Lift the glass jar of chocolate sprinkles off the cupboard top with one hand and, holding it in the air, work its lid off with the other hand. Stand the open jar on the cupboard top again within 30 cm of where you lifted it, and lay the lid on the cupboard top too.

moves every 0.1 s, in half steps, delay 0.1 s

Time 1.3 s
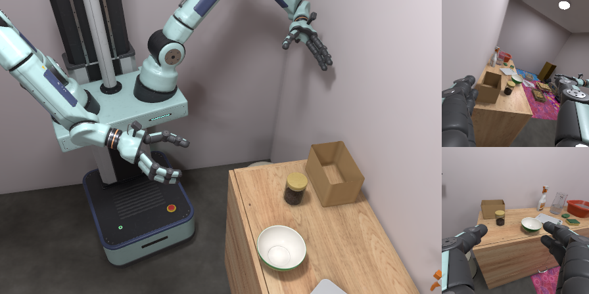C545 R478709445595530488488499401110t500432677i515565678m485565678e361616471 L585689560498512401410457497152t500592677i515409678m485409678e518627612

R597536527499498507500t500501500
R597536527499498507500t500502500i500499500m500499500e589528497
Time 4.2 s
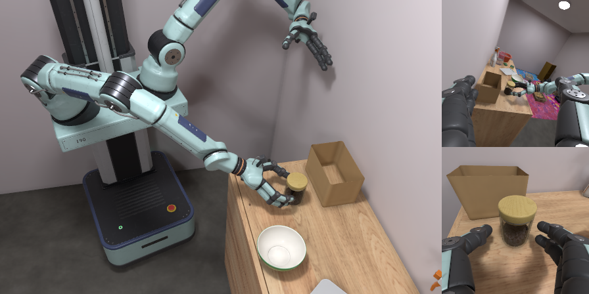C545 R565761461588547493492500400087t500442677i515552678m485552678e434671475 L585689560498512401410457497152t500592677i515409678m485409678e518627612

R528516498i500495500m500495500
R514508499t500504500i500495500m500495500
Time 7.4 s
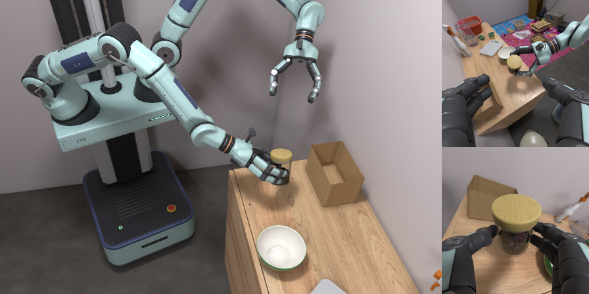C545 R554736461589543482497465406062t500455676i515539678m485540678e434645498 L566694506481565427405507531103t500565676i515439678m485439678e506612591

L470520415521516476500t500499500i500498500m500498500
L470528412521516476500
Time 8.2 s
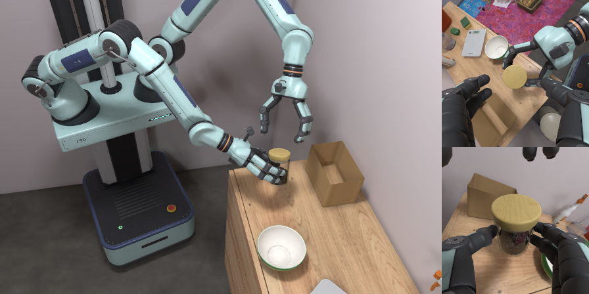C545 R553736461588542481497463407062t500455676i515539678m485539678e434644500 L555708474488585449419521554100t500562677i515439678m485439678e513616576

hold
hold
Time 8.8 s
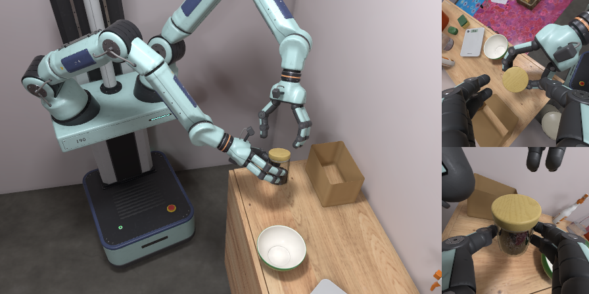C545 R553736461588542481497463407062t500455676i515539678m485539678e434644500 L555711472490586450419522555096t500560677i515441678m485441678e514617574

L497538485i500505500m500505500
L500538484t500499500i500505500m500505500
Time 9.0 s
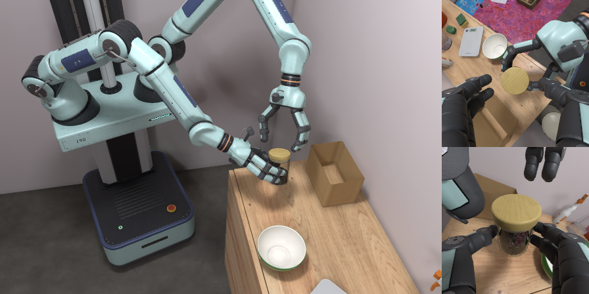C545 R553736461588542481497463407062t500455676i515539678m485539678e434644500 L555714470490586450419522555091t500557677i515444678m485444678e515618573

L500532487t500498500i500505500m500505500e521518491
L499526489t500497500i500505500m500505500
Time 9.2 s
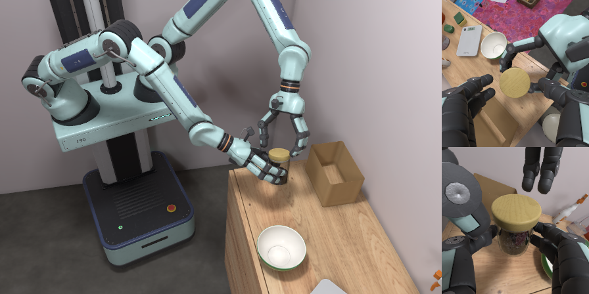C545 R553736461588542481497463407062t500455676i515539678m485539678e434644500 L555718469490586451419522555087t500557677i515447678m485447678e517620571

L499522492t500495500i500505500m500505500
Lt500495500i500505500m500505500
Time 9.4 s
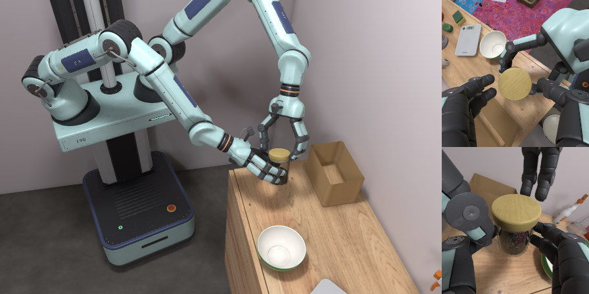C545 R553736461588542481497463407062t500455676i515539678m485539678e434644500 L555721468490586450419522555082t500555677i515450678m485450678e519621570

L498504499t500495500i500505500m500505500
Lt500495500i500505500m500505500
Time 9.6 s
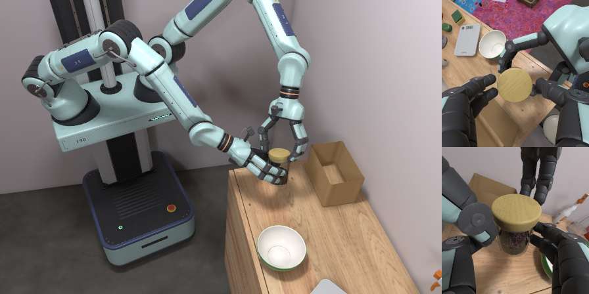C545 R553736461588542481497463407062t500455676i515539678m485539678e434644500 L555722467490586450419522555076t500552677i515453678m485453678e520622570

Lt500495500i500505500m500505500
Lt500495500i500505500m500505500
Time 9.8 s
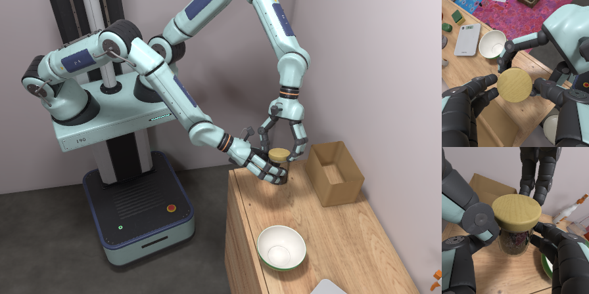C545 R553736461588542481497463407062t500455676i515539678m485539678e434644500 L555722467490586450419522555070t500549677i515456678m485456678e520622570

Lt500495500i500505500m500505500
Lt500495500i500499500m500501500
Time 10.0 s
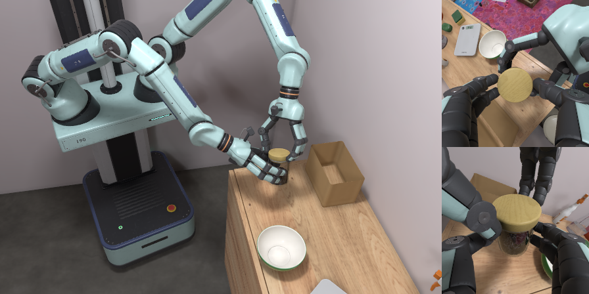C545 R553736461588542481498463407062t500455676i515539678m485539678e434644500 L555722467490586450419522555065t500546677i515458678m485458678e520622570

Li500503500m500503500
Lt500487497i500511498m500510498
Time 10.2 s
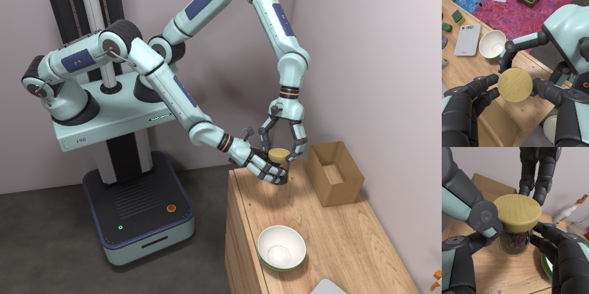C545 R553736461588542481497463407062t500455676i515539678m485539678e434644500 L555722467490586450419522555064t500545677i515457678m485458678e520622570

Lt500479495i500518496m500518496
Lt500477494i500520496m500519496
Lt500476494i500521496m500521496
hold
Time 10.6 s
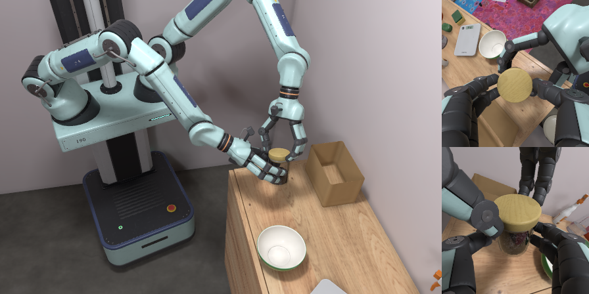C545 R553736461588542481498463407062t500455676i515539678m485539678e434644500 L555722467490586450419522555061t500543676i515460678m485460678e520622570

Li500520496m500520496
hold
L499494502
L499490504
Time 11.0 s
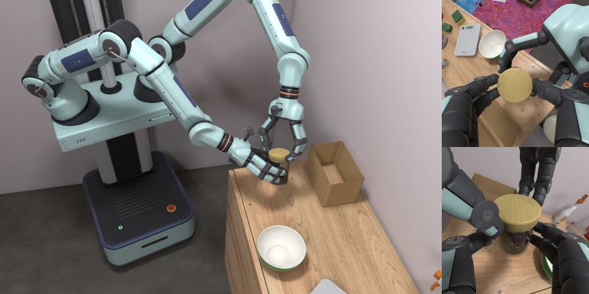C545 R553736461588542481498463407062t500455676i515539678m485539678e434644500 L555722467490586450419522555061t500543676i515460678m485460678e520622570

L500486506
L500484506
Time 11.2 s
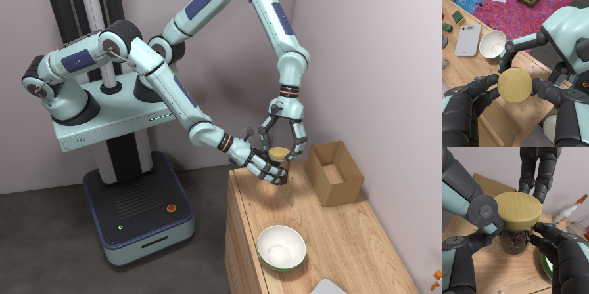C545 R553736461588542481497463407062t500455676i515539678m485539678e434644500 L555721468490586450419522555061t500543676i515460678m485460678e520622570

L499482507
L499482507
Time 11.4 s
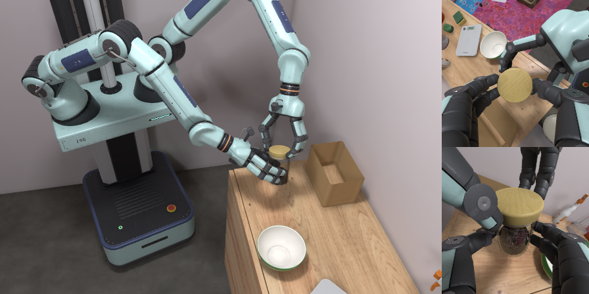C545 R553736461588542481497463407062t500455676i515539678m485539678e434644500 L555719468490586450419522555061t500543676i515460678m485460678e519621571

L499480507
L499474510
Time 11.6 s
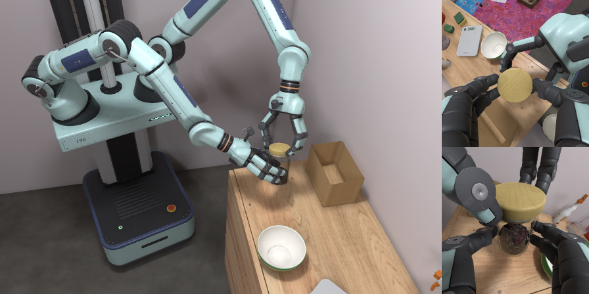C545 R553736461588542481497463407062t500455676i515539678m485539678e434644500 L555717469490586450419522555061t500543676i515460678m485460678e518620571

L498472512
L499474510
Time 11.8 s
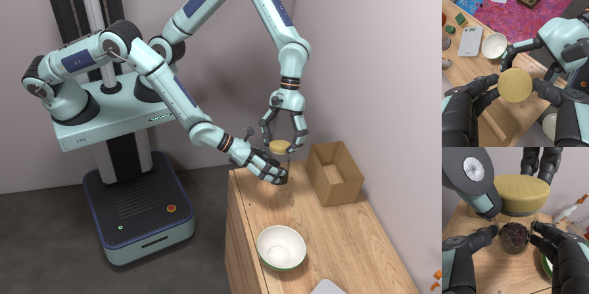C545 R553736461588542481497463407062t500455676i515539678m485539678e434644500 L555714470490586450419522555061t500543676i515460678m485460678e517619572

L499482507500502500500
hold
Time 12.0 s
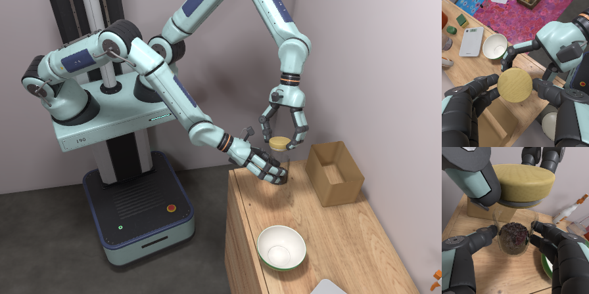C545 R553736461588542481497463407062t500455676i515539678m485539678e434644500 L554712471490586450419522555061t500543676i515460678m485460678e516618573

hold
hold
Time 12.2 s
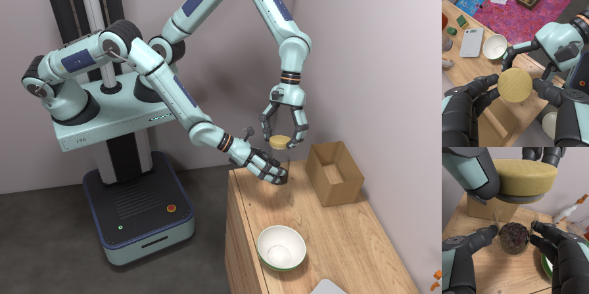C545 R553736461588542481497463407062t500455676i515539678m485539678e434644500 L554711472490586450420522555061t500543676i515460678m485460678e515618574

R504500495503500500500 L502500510503500500500
R509504489507502501500 L506504524508500499500
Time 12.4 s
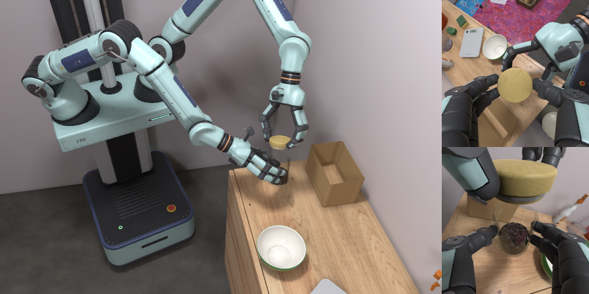C545 R553736461588542481497463407062t500455676i515539678m485539678e434644500 L554712472490586451420522555061t500543676i515460678m485460678e515618574

R518508479513502500500 L512508542516500500500
R526510472518502500500 L515516554523500501500
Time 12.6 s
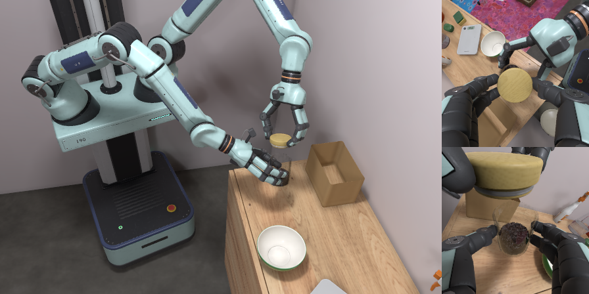C545 R555737459588543481497466406062t500455676i515539678m485539678e434645498 L555712475490588454420520556061t500543676i515460678m485460678e515617574

R532514465524504499500 L518538559527500499500
R537518463527504499500 L516564553528500500500
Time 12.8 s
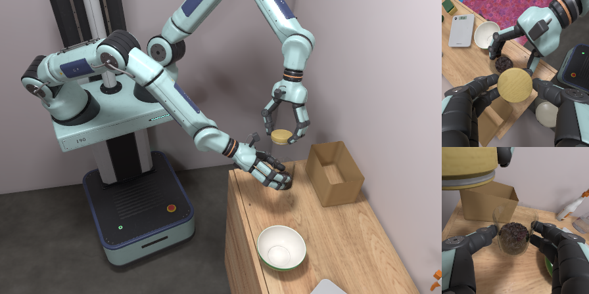C545 R558738456588545484496473404062t500455676i515539678m485539678e433648492 L557714481490592461420515558061t500543676i515460678m485460678e514617574

R535530461528504498500 L510586537523500501500
R531542463525506498500 L506596521518500500500
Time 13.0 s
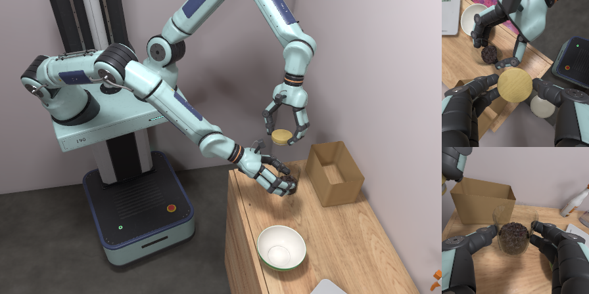C545 R562741452588546487494483402062t500455676i515539678m485539678e432654484 L559722487490595470420509559061t500543676i515460678m485460678e516618572

R519558474523504498500e493590431 L501600508514500499500
R510566488517502499500e496582449 L499600504511500499500
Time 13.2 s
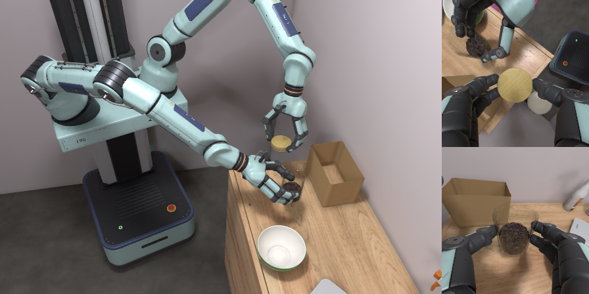C545 R565746449588547489492492401062t500455676i515539678m485539678e431663476 L559733489489597476420506559061t500543676i515460678m485460678e519622569

R502568494511502499500e499568467 L500600503510500501500
R502558501507500498500e503554484 L498598499508500499500
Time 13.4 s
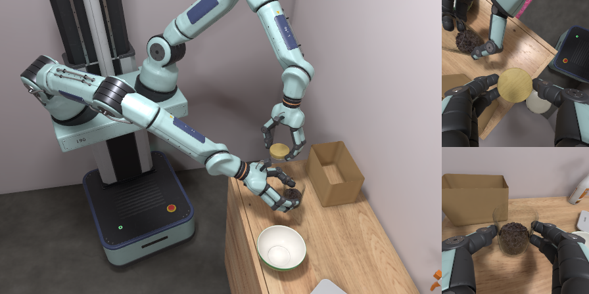C545 R566753448588547491491497400062t500455676i515539678m485539678e431672470 L559744489489597480420503559061t500543676i515460678m485460678e523626565

R499544502504500498500e502538491 L500594500508500499500
R499530502 L498584499508500499500
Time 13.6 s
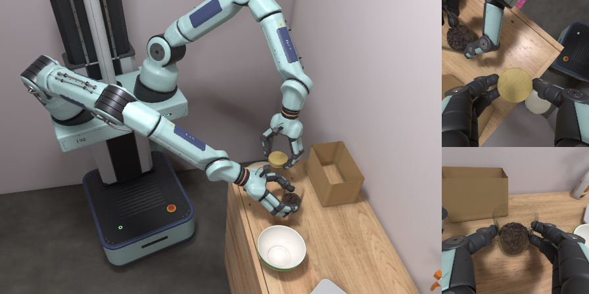C545 R566760448588547492491500400062t500455676i515539678m485539678e431678468 L559754489489598483420501560061t500543676i515460678m485460678e527631561

R498518499 L500566500
R497516500 L498548499
